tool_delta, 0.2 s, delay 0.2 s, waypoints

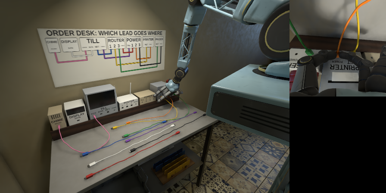R 189 470 1075, -28 88 39, -83 -2 -56, 5, tips 0 -15 157, 30 126 155, 0 13 160, -30 126 155. Base. Camera 1366, -1 40 92, 100 2 0

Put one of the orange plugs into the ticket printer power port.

R501500500501500501499t500499500i500500499m500500500r500501499 B500500500
